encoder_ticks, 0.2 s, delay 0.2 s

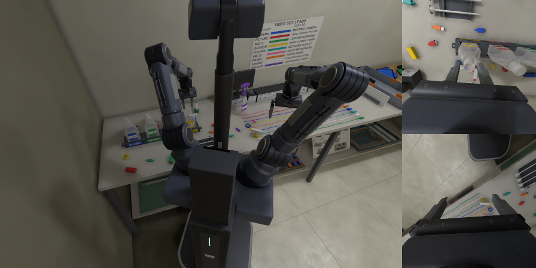R joints -3 -1 1 118 -22 66 13, 332 -252 319, 0 0 -100, 0 100 0, 110. L joints 3 30 -6 98 -22 51 35, 474 289 207, 1 0 -100, -50 87 0, 42. Torso joints 578. Base. Camera -536 -69 970, 70 20 -69, 24 -97 -3
2017,2035,2062,3390,1798,2802,2200,110,2079,2384,1975,3162,1801,2629,2448,42,578,0,0,2048

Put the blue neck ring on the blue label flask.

2017,2035,2062,3390,1798,2802,2201,110,2009,2414,2021,3120,1787,2679,2411,53,578,0,0,2048
